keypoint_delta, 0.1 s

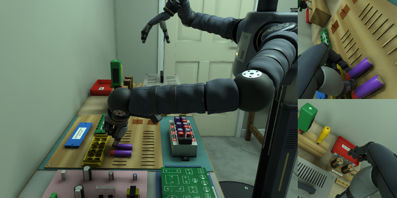R 35 144 1182, 0 100 0, -100 0 7, 96, tips 15 -12 123, 21 106 124, 4 106 125, -13 107 122, -28 104 102. L -107 414 679, -28 96 0, -1 0 -100, 5, tips 15 -32 125, 16 -60 126, 6 -44 72, -9 -40 64, -21 -39 58. Base. Camera 430, 0 35 94, 100 -1 0

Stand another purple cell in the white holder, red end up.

R500500500 L500497500501499504501499493t501489497i501510497m500500497r500500497l501499497 B500500500
